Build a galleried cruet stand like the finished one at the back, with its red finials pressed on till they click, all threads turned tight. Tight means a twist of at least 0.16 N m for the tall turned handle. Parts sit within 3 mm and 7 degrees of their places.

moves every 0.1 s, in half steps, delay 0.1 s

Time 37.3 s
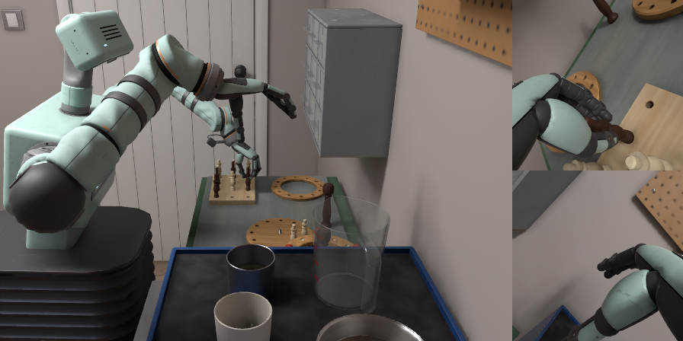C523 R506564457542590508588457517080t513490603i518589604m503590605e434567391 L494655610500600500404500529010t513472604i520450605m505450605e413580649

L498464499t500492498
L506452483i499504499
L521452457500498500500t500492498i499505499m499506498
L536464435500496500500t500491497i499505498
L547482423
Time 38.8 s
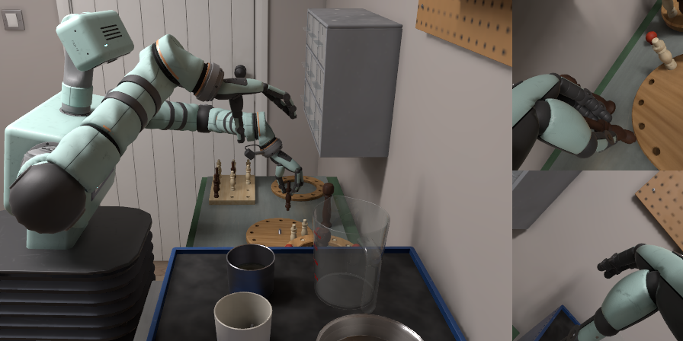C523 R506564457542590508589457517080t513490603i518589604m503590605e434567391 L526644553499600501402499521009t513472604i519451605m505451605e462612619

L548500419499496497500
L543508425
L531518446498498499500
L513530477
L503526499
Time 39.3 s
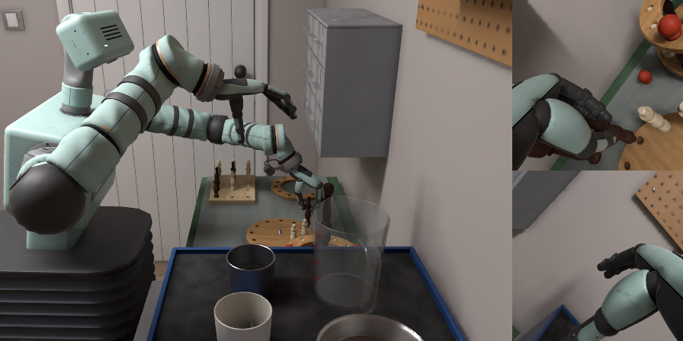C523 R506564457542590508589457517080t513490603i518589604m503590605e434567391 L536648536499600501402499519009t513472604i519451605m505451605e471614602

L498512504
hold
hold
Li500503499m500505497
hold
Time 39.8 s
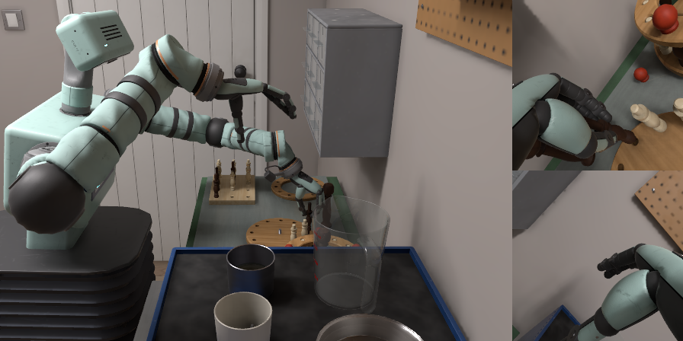C523 R506564457542590508588457517080t513490603i518589604m503590605e434567391 L536650536500600500402500519009t513472604i520451605m505451605e471616602

hold
L497496505
hold
hold
hold
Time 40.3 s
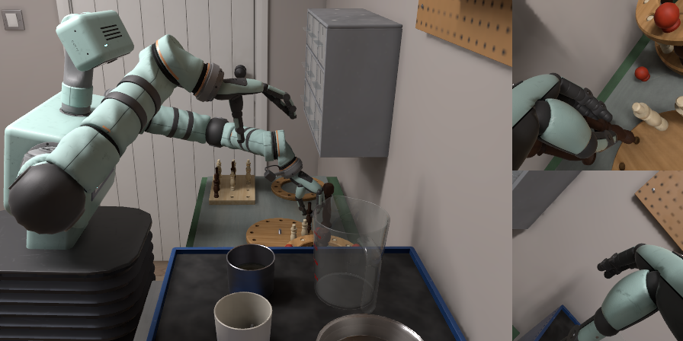C523 R506564457542590508588457517080t513490603i518589604m503590605e434567391 L536650537500600500402500519009t513472604i520451605m505450605e471616602

L497500501
L496504500
L496506500
L497508501
L499508502
L499508502
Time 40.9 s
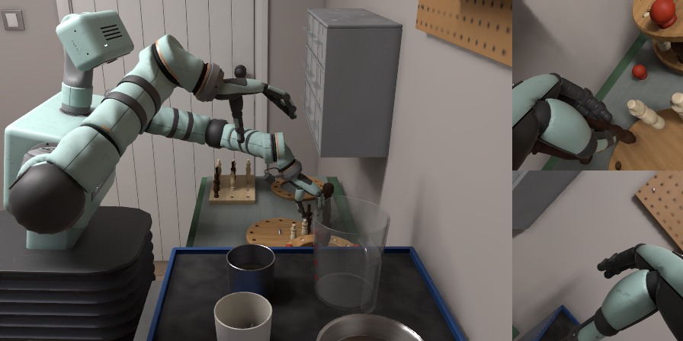C523 R506564457542590508588457517080t513490603i518589604m503590605e434567391 L536652537500600500402500519009t513472604i520451605m505450605e470617602

L497506501t500495499i500502500m500503499
L496504503t500501500i500501500m500501500
Li500499500m500499500
Lt500501500i500498500m500498500
Lt500501500i500497500m500497500
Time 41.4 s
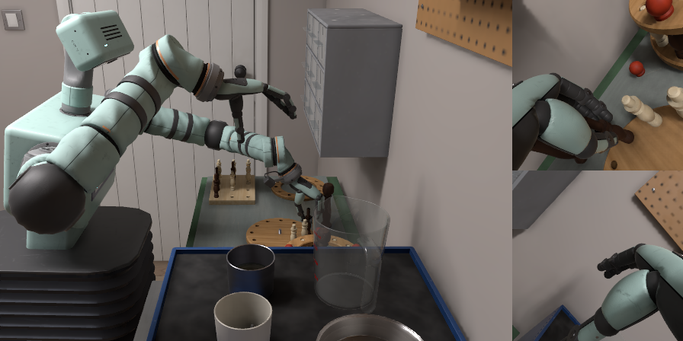C523 R506564457542590508588457517080t513490603i518589604m503590605e434567391 L536654537500600500402500519012t513474604i520450605m505450605e470618602

Lt500502500i500497500m500497500
Lt500505500i500494500m500494500
hold
hold
L497494501t500502500i500498500
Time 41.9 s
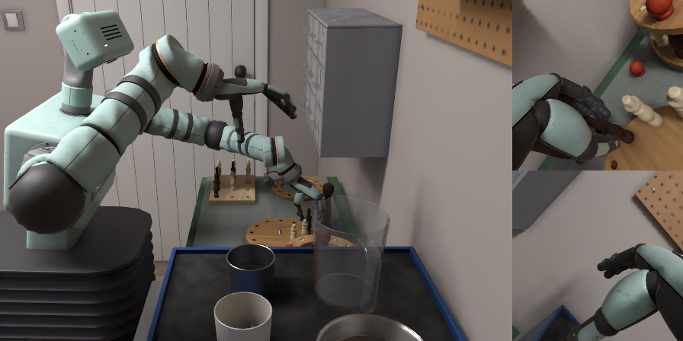C523 R506564457542590508588457517080t513490603i518589604m503590605e434567391 L536654537500600500402500519022t513478604i520444605m505443605e470618602

L497472501m500499500
L496448503
L486426511
L471418524500504500500
L447442545500508500500
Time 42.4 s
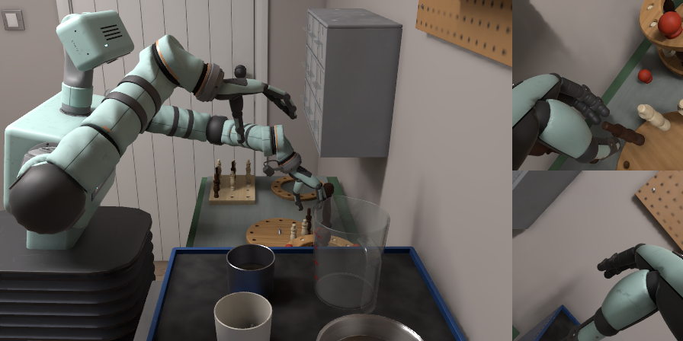C523 R506564457542590508588457517080t513490603i518589604m503590605e434567391 L534642538500600500402500519025t513479604i520442605m505442605e471611606

L427476564500512500500
L418494573500512500500
L415500574502512501500
L414504572501512503500
L417504571501512503500
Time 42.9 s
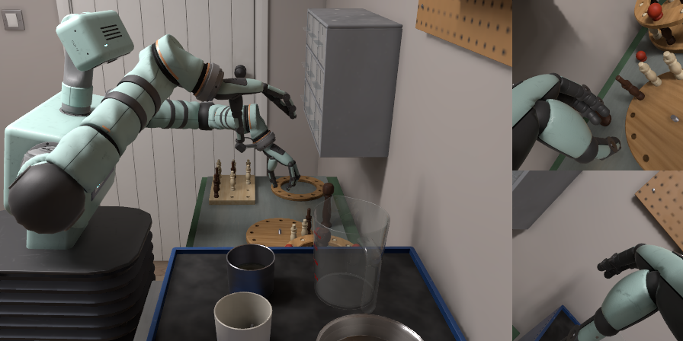C523 R506564457542590508588457517080t513490603i518589604m503590605e434567391 L514637556501600500404501530025t513479604i520442605m505442605e454608630

L417504571501512503500
L416504573499512502500
L415504574499512502500
L416504573501512503500
L425502563501512503500
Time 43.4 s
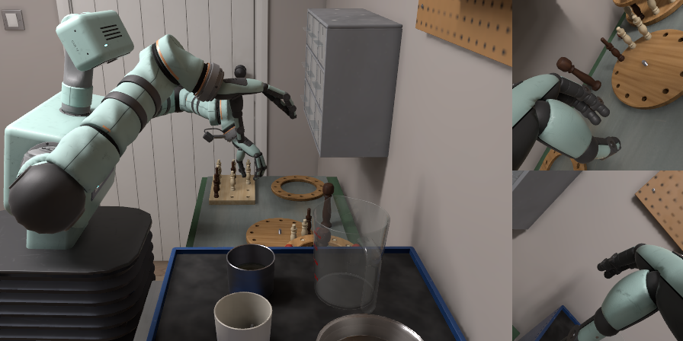C523 R506564457542590508588457517080t513490603i518589604m503590605e434567391 L492639576501600500408501540025t513479604i520442605m505442605e424592648

L433502556500510500500
L436506554502510501500e439300452
L428514556501514503500e462312424
L431526555499512502500
L453548542
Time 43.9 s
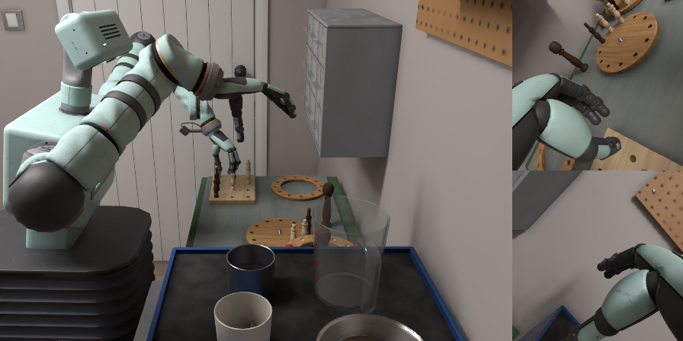C523 R506564457542590508588457517080t513490603i518589604m503590605e434567391 L474642593501600501413500550025t513479604i520442605m505442605e407550638

L473564523
L489556508
L496536500
L496516498
hold
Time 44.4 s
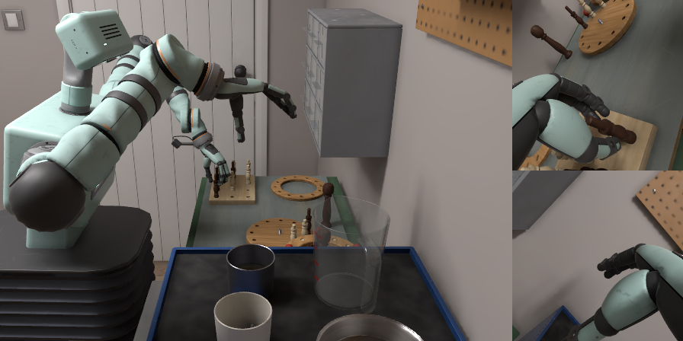C523 R506564458542590508589457517080t513490603i518589604m503590605e434567391 L469655597500600500414500551025t513479604i520442605m505442605e408562644

hold
hold
hold
L498498499
hold
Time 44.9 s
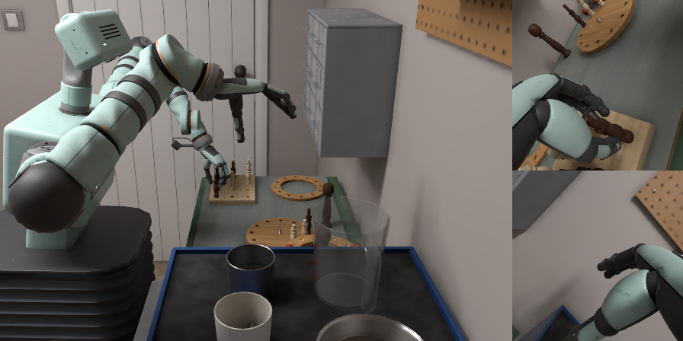C523 R506564457542590508588457517080t513490603i518589604m503590605e434567391 L469655597500600500414500551025t513479604i520442605m505442605e408562644

L496498498
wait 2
Lt500499500i500502500m500501500
Lt500495500i500505500m500505500
hold
Li500505500m500505500
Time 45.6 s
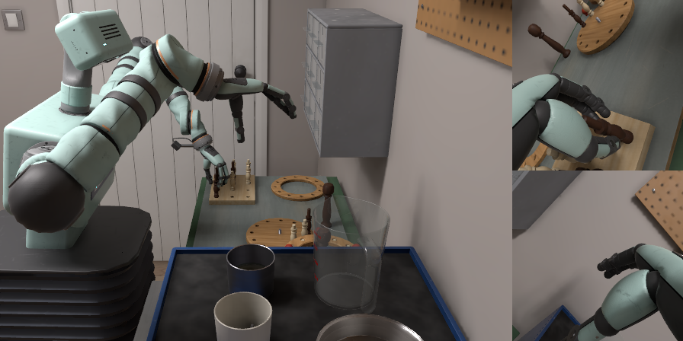C523 R506564457542590508588457517080t513490603i518589604m503590605e434567391 L469655597500600500414500551018t513476604i520446605m505445605e408562645

Lt500497500i500505500m500505500
Lt500497500m500505500
Lt500497500
Lt500499500m500501500
Lt500495499i499502499m500502499
Lt501491497i499504498m500504498
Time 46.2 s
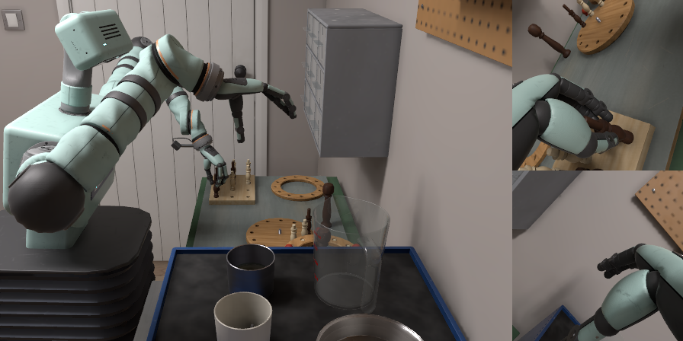C523 R506564457542590508588457517080t513490603i518589604m503590605e434567391 L469655597500600500414500551012t513474605i520450605m505449606e408562644

L498496499t501490496i499505498
L498478499t501491497m500505498
L499456497t500494498i499504499m500504498
L514450471t500494499
L532458442
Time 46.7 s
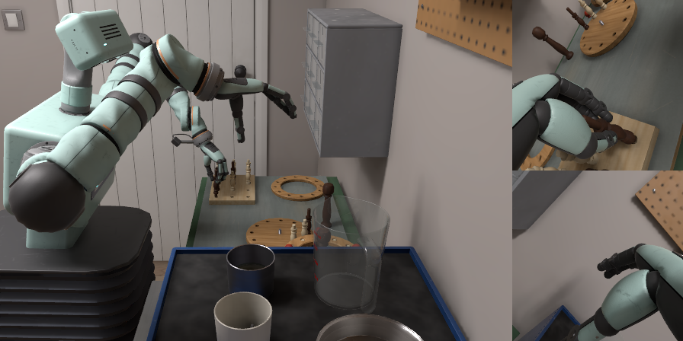C523 R506564457542590508588457517080t513490603i518589604m503590605e434567391 L470649596500600500414500551010t513473604i520451605m506450605e407557642

L544476423i499503499
L552488416e562662546
L554494415e590672517
L554496413t500491497e607646485
L553494408t501490497i500504499m499505498
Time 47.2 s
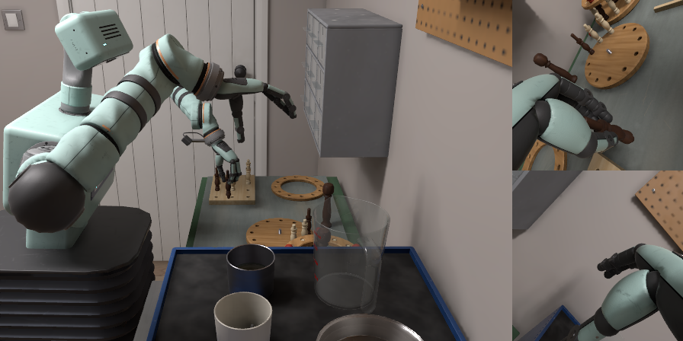C523 R506564458542590508589457517080t513490603i518589604m503590605e434568391 L483645574499600500414500551010t513473604i520452605m506450605e427594647

L553492405t501489497
L551498409
L554496413
L554496413
L554498413
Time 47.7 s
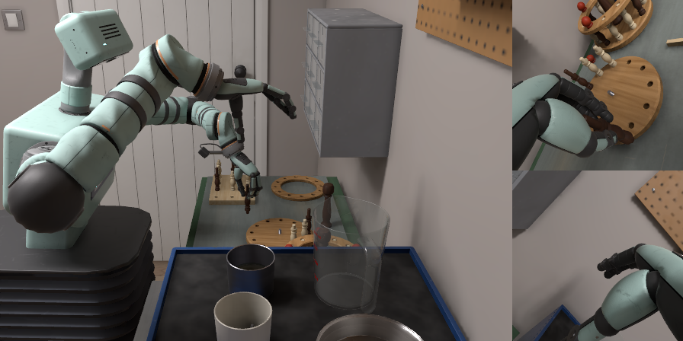C523 R506564457542590508589457517080t513490603i518589604m503590605e434567391 L498644548499600500414499551009t513472604i521451605m505450605e455610628

L554498413
L554496413499500497500
L551502418
L547510425
L533522451
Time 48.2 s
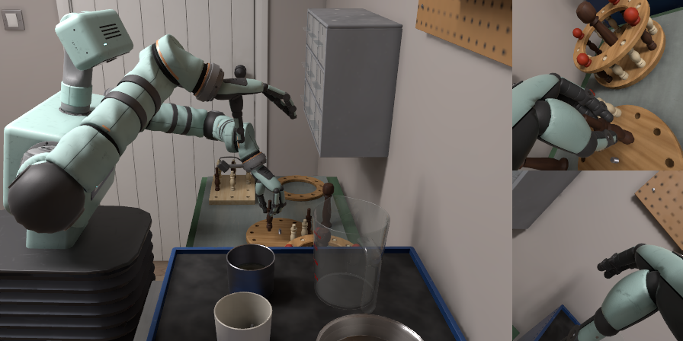C523 R506564457542590508589457517080t513490603i518589604m503590605e433567391 L512645524499600500414499551009t513472604i521451605m505450605e471613603

L512534484
L502526501
Lt500494498i499503499m500504499
hold
hold
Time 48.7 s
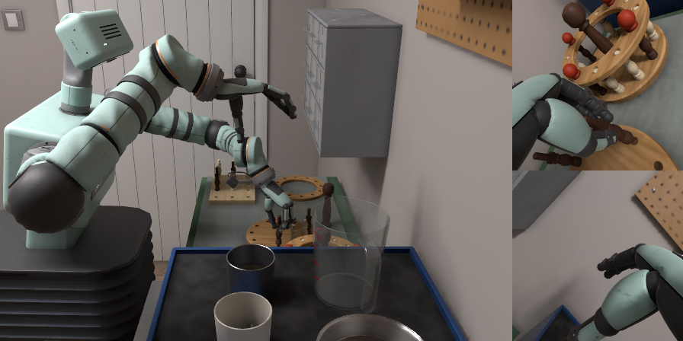C523 R506564457542590508588457517080t513490603i518589604m503590605e433567391 L515650519500600500414500551009t513472604i521451605m505450605e471617601

L499498502m500504498
L498502504
L498504504
L498506504
L499508502
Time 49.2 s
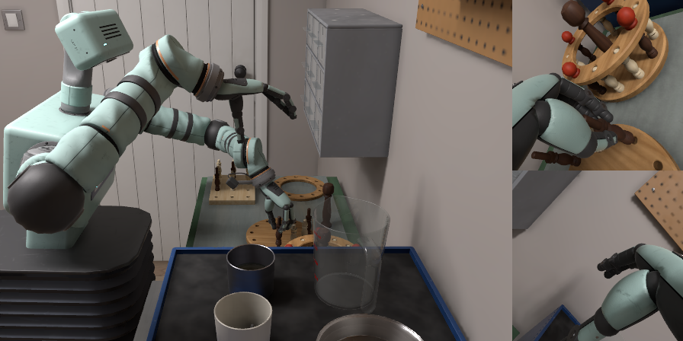C523 R506564457542590508588457517080t513490603i518589604m503590605e433567391 L515651519500600500414500551009t513472604i521451605m505450605e470618601

L497508501
L497508501t500494498
L497506501t500498500i500501500m500501500
L497504501t500501500i500499500m500499500
Lt500501500
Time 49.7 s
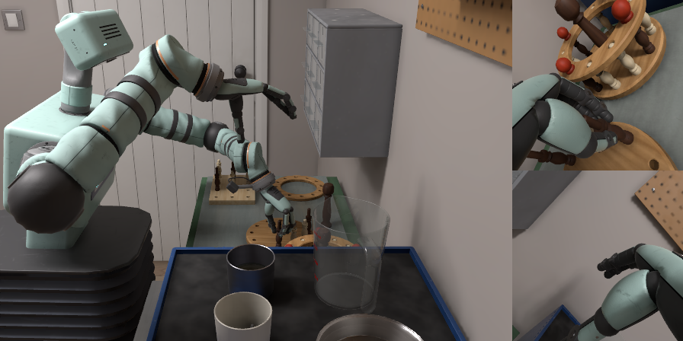C523 R506564457542590508588457517080t513490603i518589604m503590605e433567391 L515654519500600500414500551010t513473604i521451605m505450605e470619601

Lt500502500i500498500m500498500
Lt500502500i500497500m500497500
Lt500504500i500494500m500495500
Lt500505500i500493500m500494500
hold
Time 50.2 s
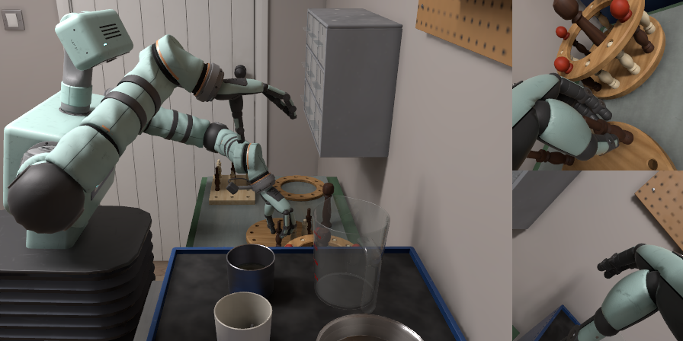C523 R506564457542590508588457517080t513490603i518589604m503590605e433567391 L515655519500600500414500551020t512477604i521446605m505444605e470619601

hold
L498472504i499498500
L497444505
L490428520
L482424542500498500500
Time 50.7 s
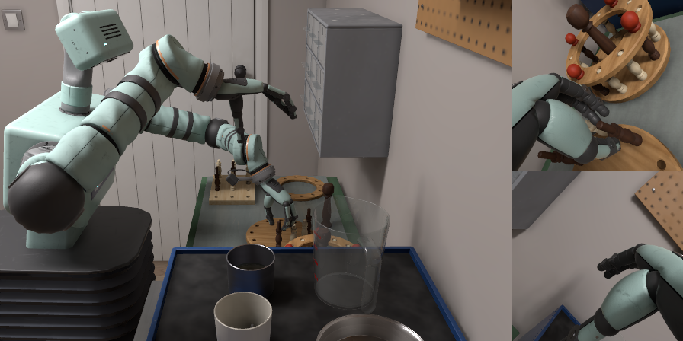C523 R506564457542590508588457517080t513490603i518589604m503590605e433567391 L515645521501600500414500551025t512480604i520442605m505442605e471613603

L470452570500494500500
L462484593500492500500
L457500602502492501500
L459506602501492503500
L459508602499492502500e425492581
